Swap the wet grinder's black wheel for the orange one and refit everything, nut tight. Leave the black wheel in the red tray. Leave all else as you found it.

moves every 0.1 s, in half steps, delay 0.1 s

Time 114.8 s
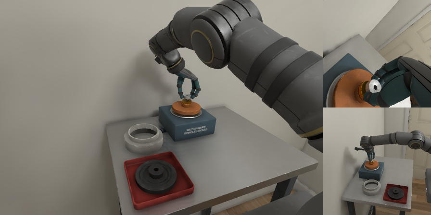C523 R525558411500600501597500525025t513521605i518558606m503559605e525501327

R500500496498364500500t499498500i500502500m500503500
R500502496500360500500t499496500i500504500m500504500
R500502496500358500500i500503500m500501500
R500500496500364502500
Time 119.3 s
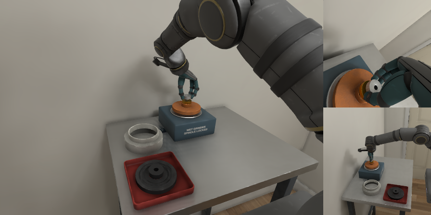C523 R525559411499600500590501544023t513522604i518556605m504558605e526496323

R502496496500532500500
Rt501509498i499495499m500496498
Rt500511497i499494499m500495498
Rt500513496i499493498
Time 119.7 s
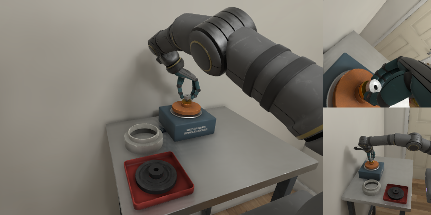C523 R525559411500600500599500514023t514522604i518557605m504558605e525505330

R500496498500498500500t500510498i500494499m500496499
R500496498500492500500t500503500i500498500m500499500
R500496498500478500500t500499500i500501500m500501500
R500496498500440500500t500498500i500501500m500501500
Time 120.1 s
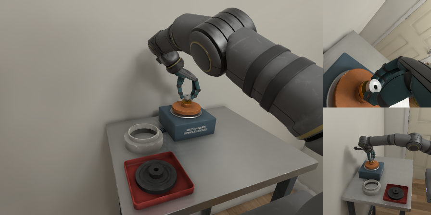C523 R525559410500600500599500514023t514522604i518557605m504558605e525505329

R500498498500402500500t500498500i500502500m500502500
R500498496500374500500t500497500i500502500m500503500
R500500496500362500500t500496500i500503500m500504500
R498502494500358500500m500502500
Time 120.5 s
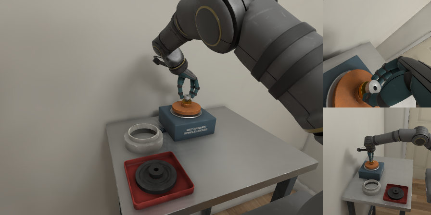C523 R525558411500600500584500555029t514519605i518560606m504561606e526492321

R498502496500360500500t499497500
R498502496500364500500i500501500
R500498498502370500500t499499500
R502496500502374502500
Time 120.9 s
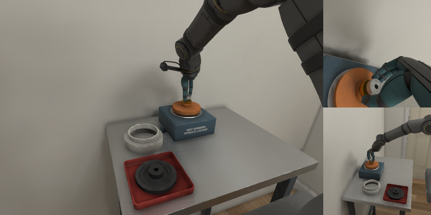C523 R525559410500600499530501595034t514516605i518562606m504563606e539480315

R502494502502376502500i499501500
R502492504502374504500
R502488504502368504500
R504488506502362506500
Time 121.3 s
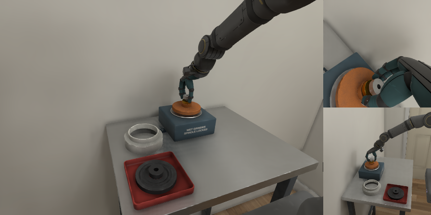C523 R525560409502600498453503588035t513515605i518563606m504563606e560480320

R506488506500360508500
R506492504500358506500
R508496502502360504500
R508500498516362504500
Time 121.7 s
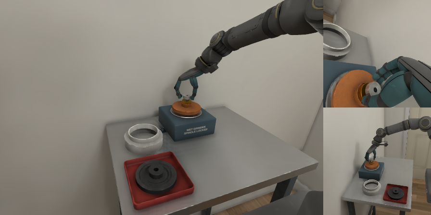C523 R524559409502600500409502540035t513515605i517563606m504563606e574493332

R510504494532368510500
R510504494536392514500
R506502494526432512500
R504500498514466506500
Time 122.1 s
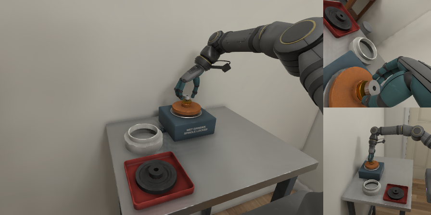C523 R525558409494599512408499460035t513515605i517563606m504563606e570508341

hold
hold
hold
R500500500498502500500t499503500i500496500m500497500
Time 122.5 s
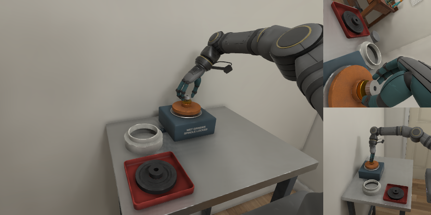C523 R526558409489598517416500446035t513515605i517563606m504563606e569510342

R500500500498506498500t499509500i500491500m500491500
R500498500496510498500t500503500i500498500m500499500
R498498500492520496500t501508499i500495499m500497499
R496498502476556492500t501513496i500493497m500497498
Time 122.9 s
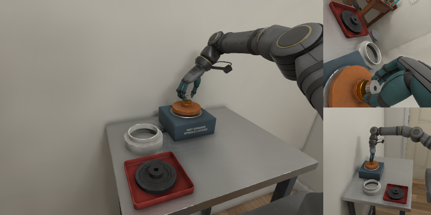C523 R526559409490598516414500449027t512519605i517558606m504559606e569510342

R496498504464594488500t502517495i500490497m500495498
R494496504466626492500
R494496502480642498500t502516496i499491498m500495499
R496498500492652502500i499491498m500496499
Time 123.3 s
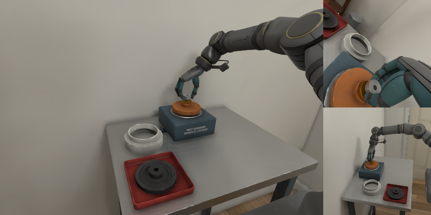C523 R525559410500600503401500488023t512521604i518556605m504557604e571504339

R498498498498656502500
R500500498500652502500t502517495
R500500500502644500500
R500500500502634500500
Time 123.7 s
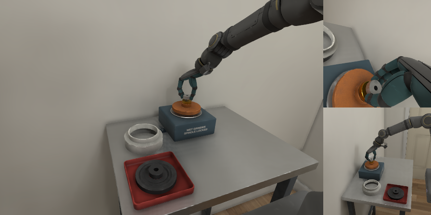C523 R525559409501600498432502573023t510521604i518556605m503557605e570485326

R500498500504628502500
R500498502504626502500t505515496
R500496502504634500500
R500496504502644498500
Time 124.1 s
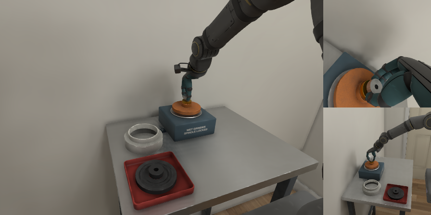C523 R525559410499600498488502599023t511523604i518558605m503558605e549478316

R500494504502654496500t504513497i499488497m500494499e380566511
R502494504504658494500
R500494502504654494500
R500496500502648494500t501516496i500490497
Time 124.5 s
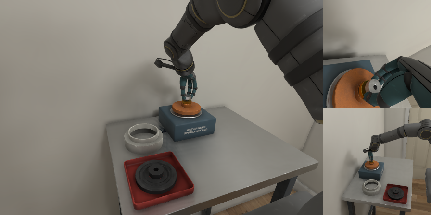C523 R525559410498600499572502569023t514521604i517556605m503556605e530486317

R498496498500616496500
R498498498500572498500
hold
R500498496
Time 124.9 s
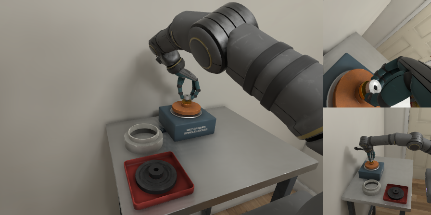C523 R525559411499600501599500516023t511522604i518556605m503557605e525504328

hold
hold
R500498498498492500500t502511497i499493498m501496498
R500498500500480500500t500503500i500498500m500499500
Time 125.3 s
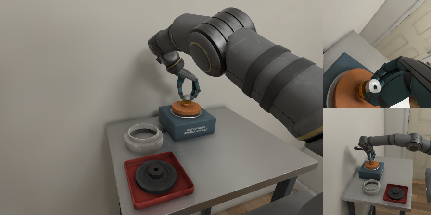C523 R525559410500600501599500514023t512522604i519557605m503557605e525505329

R500496500500442500500t500499500i500501500m500501500
R500496500500402500500t499498500i500501500m500501500
R500498498500368500500t499498500i500502500m500502500
R500500494500352500500t499498500i500503500m500502500
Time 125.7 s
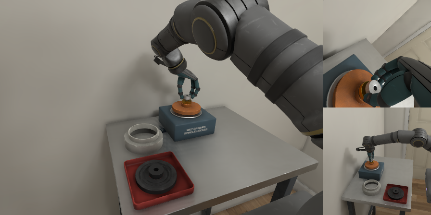C523 R525558411499600500589500546027t512520605i519558605m503559605e525497324

R500502494500344500500t500496500i500504500m500504500
R498502494500344500500
R498500496502352500500i499502500
R500496498504364500500
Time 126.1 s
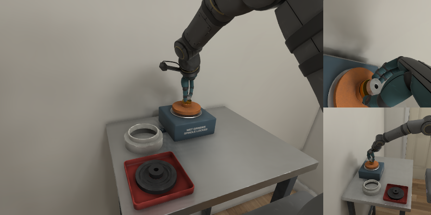C523 R525560410499600498524503597034t512516605i519562605m503563606e536481315

R502494502504370502500
R502492504504370502500
R502490504502366504500
R504488504502358506500m501500500
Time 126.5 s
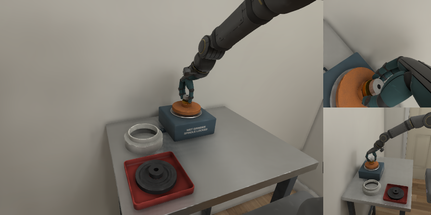C523 R525560409502600498461503592035t512515605i518563605m503563605e557479319

R504486506500352508500
R506488506500350508500
R508492504500352506500
R512498500516356506500
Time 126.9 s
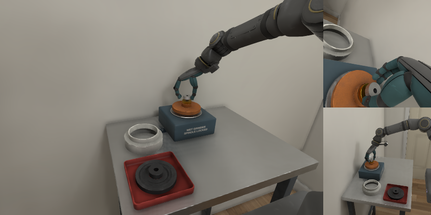C523 R524558409502600500403502526036t512515605i518563605m504563605e573492331

R512502494532360508500t500501500
R512504492534394512500
R508502494522436508500
hold
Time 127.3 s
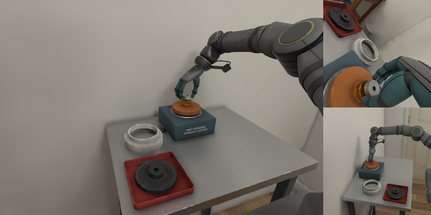C523 R525559409493599514410500457035t512515605i518563605m504563605e570508341

R502500500
hold
hold
hold
R500500500500502500500t500506500i500495500m500495500
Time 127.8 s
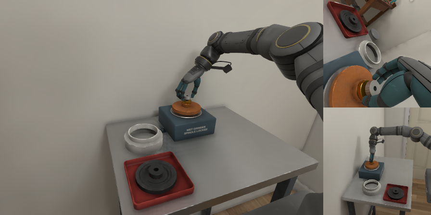C523 R526559409492598515413500451035t512515605i518563605m504563605e569510342

R500500500498504500500t500511500i500490500m500490500
R500498500496510498500t500504499i500497499m500498499
R498498500492520496500t501508498i500497499m500499499
R496498502480556494500t502514496i500494498m500499499
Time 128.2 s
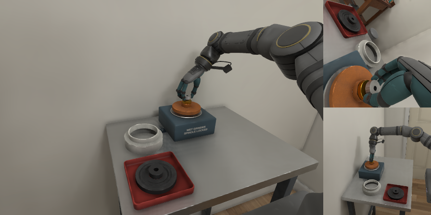C523 R526559409493599514412500453026t512519605i518558605m504558605e569509342

R496498504468594492500t502516496i500492498m500497499
R494496504470628496500t502517496i499491498m500495499
R494498502482646500500i499491498
R496498500492654502500t501515496i499492498
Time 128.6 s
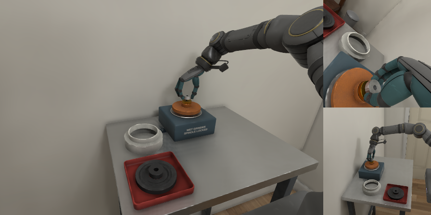C523 R525559410501600501400501502023t513521605i518556605m504557605e572503338

R498500500498656502500t501518495
R500500500500648502500t502518495
R500500500502638500500
R502500502504630500500
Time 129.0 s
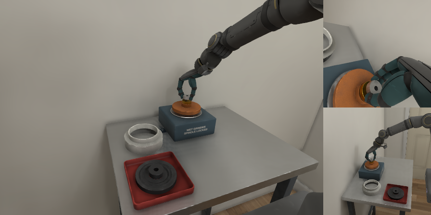C523 R525559409501600498435502576023t511521604i518556605m504558605e569484325

R502498502504624500500
R502498502504624500500t504515496i500491498m500494498
R502496502504632500500
R502496504504642498500e374542489
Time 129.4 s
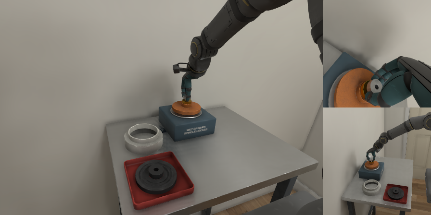C523 R525559410499600498499502600023t512523604i518557605m504559605e548478316

R502496504504652496500
R504496504504656494500
R502496502502652494500
R502496502502646496500
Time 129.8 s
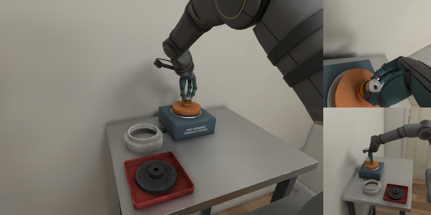C523 R525559410498600499573502569023t514522604i519556605m504558605e530487317

R502498498500614498500
R502498496500570498500
hold
Rt501512497i499493498
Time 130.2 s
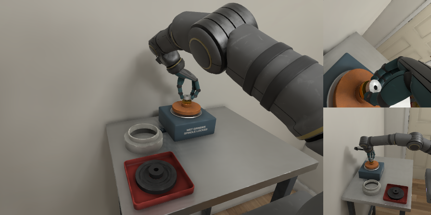C523 R525559411500600501599500517023t513522604i519556605m504558605e525504328

Rt500511497m500495498
Rt500512496
R500498498t500509498i499494499m500496499
R500498498500492500500t500503500i500498500m500499500
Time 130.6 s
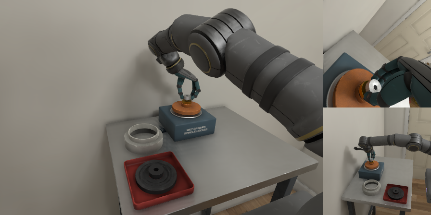C523 R525559410500600501599500514023t514522604i518557605m503558605e525506329

R500498498500476500500t500499500i500501500m500501500
R500498498500438500500t500499500i500501500m500501500
R500498498498400500500t500498500i500502500m500502500
R500498496498370500500t500498500i500502500m500503500
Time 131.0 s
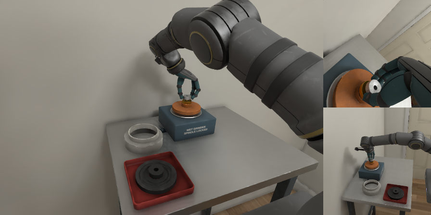C523 R525559411500600501597500526026t514520605i518558606m503559605e524502327

R500500496500354500500t499495500i500504500m500505500
R498500494500348500500m500503500
R498502494500346502500t499497500m500501500
R498500496502354502500t499499500
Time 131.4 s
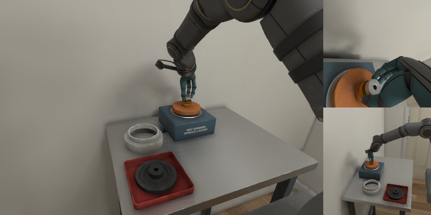C523 R525559410500600499544502590035t513516605i518562606m503563605e532485316

R500496498504364502500
R502494502504372500500
R502492504504374502500
R502490504502372504500
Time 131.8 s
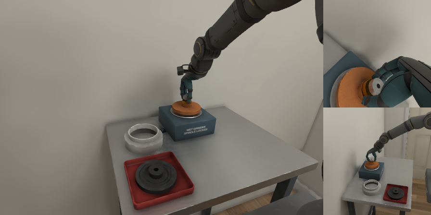C523 R525560409502600498470502595035t513515605i518563606m503563605e552478317

R502488504502364506500i499500500
R502488504500356506500
R504490504500350506500
R508494504502348506500
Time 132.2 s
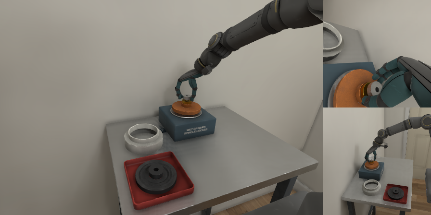C523 R524559409503600499418503557035t513515605i518563606m503563605e571487327

R512498500516350506500
R512502496528364508500t500501500
R510504494526406508500
R506502496
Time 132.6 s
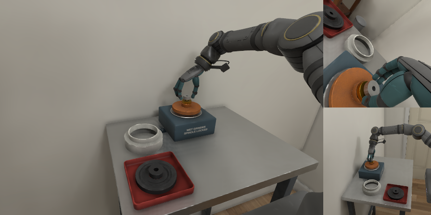C523 R525559409497600509404500471035t513515605i517563606m503563605e571505340

R502500498506480502500
hold
hold
hold
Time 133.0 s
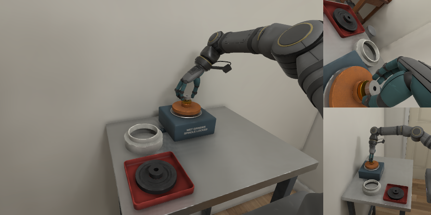C523 R526559409494599513410500457035t513516605i517563606m503563605e569509341

hold
hold
hold
R500502500
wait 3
Rt500501500i500498500
R500498500498502500500t500507500i500493500m500494500
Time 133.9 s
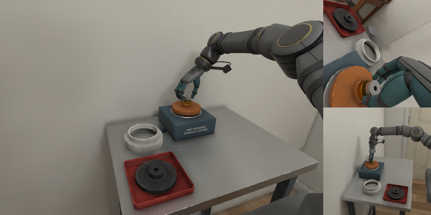C523 R525559409494599513410500457035t513516605i517563606m503563605e569509341

R500498500498504498500t500511500m500489500
R500498500496510498500t500506500i500493500m500495500
R498498500492520496500t500499500i500498500m500495500
R498500502482554496500t501508498i500494498m500499499
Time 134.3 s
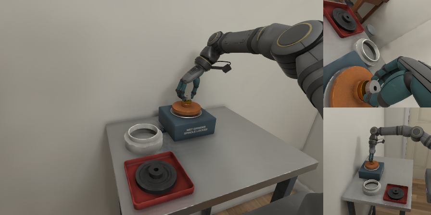C523 R526559409495599512408500460025t512519605i517557606m503557606e569509341

R498498504476594496500t502515496i500491497m500497498
R498498504478626498500t503521494i500489496m500496498
R498498502486642502500
R498498500494650502500t503519495
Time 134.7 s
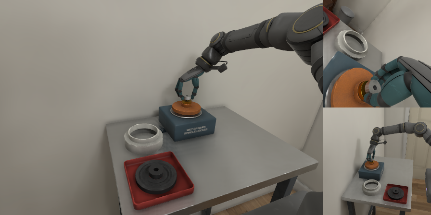C523 R525559410501600501400501509023t512520605i518556605m503556605e573501337

R498500498498652502500
R498500498500644500500
R500500500502634500500
R500500500504626500500
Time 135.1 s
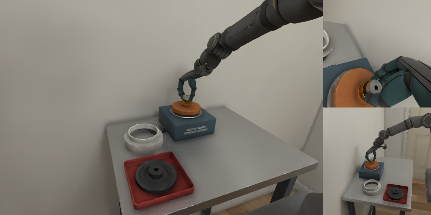C523 R525560410501600498439502579023t511521605i519556605m503557605e568484324

R500498500504622502500t505517495m501494498
R500498502504620502500
R500496502502628500500t504515496i498487497m501492498
R500496504502640498500
